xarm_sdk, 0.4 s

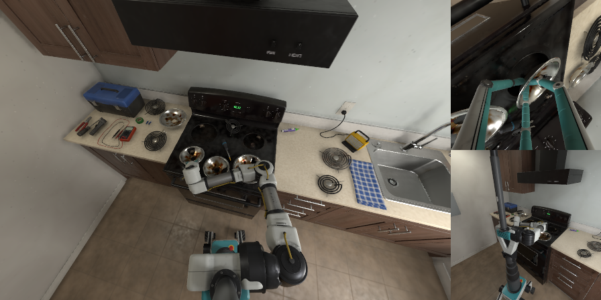R 583 208 45, 63 17 -75, 73 19 66, 0, tips 0 -10 198, 4 3 199, -4 2 198. Base. Head -1 56. Camera 77 -4 958, 56 -1 -83, -2 -100 0
arm.set_servo_cartesian([583.1, 207.6, 44.5, 139.0, -0.1, 104.8])
arm.set_gripper_position(0)
arm.move_thumb(0.0, -9.5, 198.1)
arm.move_index(3.7, 2.6, 199.2)
arm.move_middle(-4.4, 2.4, 198.5)
base.move(0.0, 0.0, 0.0)
head.move(-1.2, 56.0)

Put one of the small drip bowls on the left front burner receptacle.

arm.set_servo_cartesian([579.3, 205.1, 15.8, 139.1, 0.3, 105.3])
arm.set_gripper_position(1)
arm.move_thumb(0.0, -9.6, 197.7)
arm.move_index(3.2, 1.6, 196.2)
arm.move_middle(-3.4, 1.9, 196.5)
base.move(-0.1, 0.1, 0.0)
head.move(-1.3, 56.0)
